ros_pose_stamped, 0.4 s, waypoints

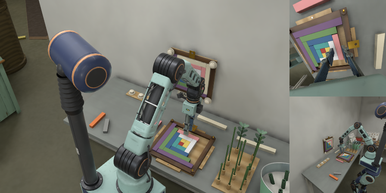R 482 67 64, -13 -2 -99, 97 18 -13, 32. Base. Camera -426 -528 1205, 54 53 -65, 68 -73 -3
pose: {position: {x: 0.4816, y: 0.0674, z: 0.0642}, orientation: {x: -0.638, y: -0.768, z: 0.050, w: 0.042}}
gripper: {position: 0.0323}
base: {forward: 0.0000, left: 0.0000, turn_left: 0.000}

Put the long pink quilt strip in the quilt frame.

pose: {position: {x: 0.4524, y: 0.1243, z: 0.0859}, orientation: {x: -0.792, y: -0.609, z: 0.025, w: 0.034}}
gripper: {position: 0.0347}
base: {forward: -0.0002, left: -0.0001, turn_left: 0.000}
